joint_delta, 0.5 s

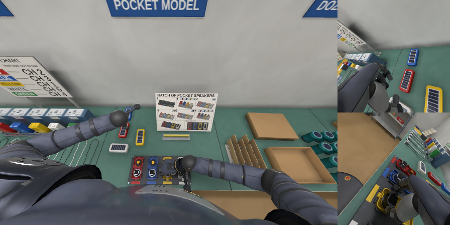R joints 30 26 -94 99 45 -38 -25, 219 40 37, 0 1 -100, -20 98 1, 28, tips 16 25 124, 24 67 126, 6 68 126, -10 41 57, -22 41 52. L joints 13 59 -43 125 15 -99 106, 400 349 205, 0 0 -100, -54 -84 0, 23, tips 16 -20 107, 17 -73 108, 7 -44 74, -10 -40 66, -21 -39 59. Torso joints 881. Base. Camera 121 15 802, 57 11 -81, 20 -98 0

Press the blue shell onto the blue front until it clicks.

R521514499539517476495524t499488500i500514500m500513500r500499504l500500503 L500500500500500499500501t501501500i500500500m500500500r500500500l500500500 B500500500
